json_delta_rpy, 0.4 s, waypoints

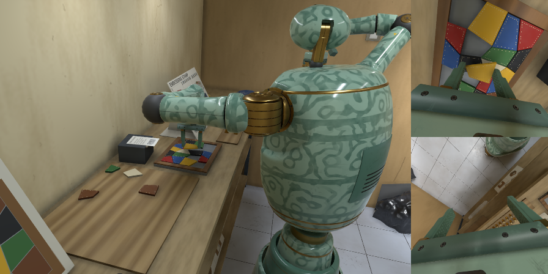R 307 -363 311, 0 0 -100, 0 100 0, 110. L 504 139 57, -1 1 -100, 75 67 0, 57. Base. Camera -384 827 585, 69 -60 -40, -64 -77 4

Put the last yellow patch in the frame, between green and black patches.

{"right": {"position": {"x": -0.2, "y": 0.1, "z": 0.1}, "rotation": {"roll": 0.1, "pitch": 0.0, "yaw": 0.0}}, "left": {"position": {"x": 11.0, "y": -38.6, "z": -14.1}, "rotation": {"roll": -0.4, "pitch": -0.3, "yaw": -12.3}, "grip": 0.48}}
